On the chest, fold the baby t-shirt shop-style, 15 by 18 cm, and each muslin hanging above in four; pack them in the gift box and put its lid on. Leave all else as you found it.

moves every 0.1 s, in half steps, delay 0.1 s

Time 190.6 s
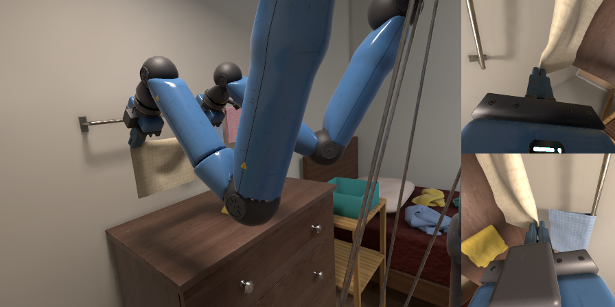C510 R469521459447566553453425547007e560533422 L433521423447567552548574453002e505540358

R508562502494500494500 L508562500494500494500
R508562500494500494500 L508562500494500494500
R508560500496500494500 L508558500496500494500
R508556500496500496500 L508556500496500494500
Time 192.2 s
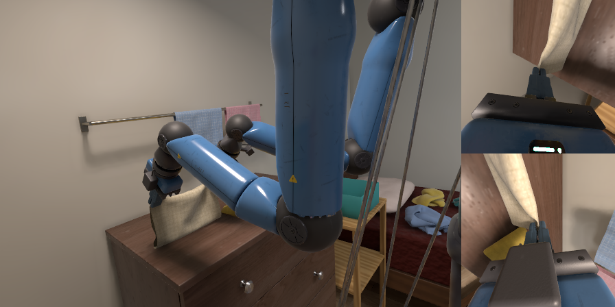C510 R477561453454576545446435554007e579541420 L442560417455577545555564446002e524544342

R519530479 L521530481
R519530479 L521530479
R519528479 L519530479
R521528481 L519528479
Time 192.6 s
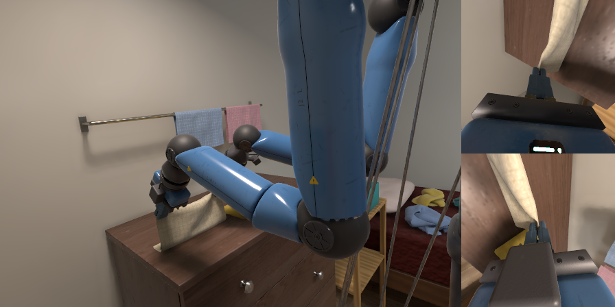C510 R482568448454576545446435554007e586542418 L447567412455577545555564446002e531544337

R521528481 L521528479
R519528479 L521526481
R519526479 L519526481
R519526481 L519526479
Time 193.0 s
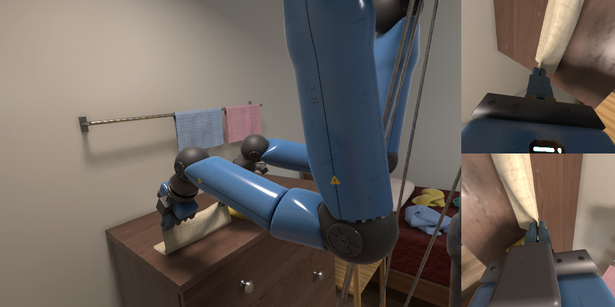C510 R486574444454576545446435554007e591543417 L451573408455577545555564446002e537543331

R521526481 L521526479
R521526479 L521526479
R521524479 L521524479
R521524481 L521524479
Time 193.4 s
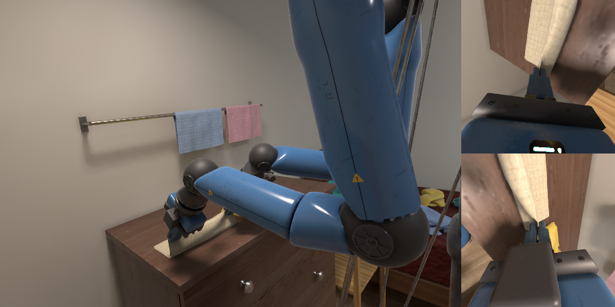C510 R491580439454576545446435554007e597544417 L456579403455577545555564446002e543541327

R519522481 L519522481
R517520481 L519520481
R517518481 L517518483
R517516483 L517516483
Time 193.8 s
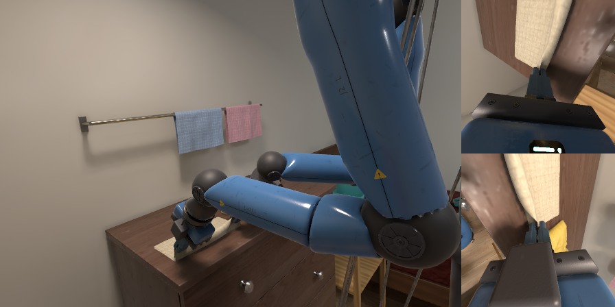C510 R495584435454576545446435554007e601544417 L460584399455577545555564446002e548539323

R515514485 L515512483
R515512485 L515510485
R515510483 L515512485
R515510485 L515512485
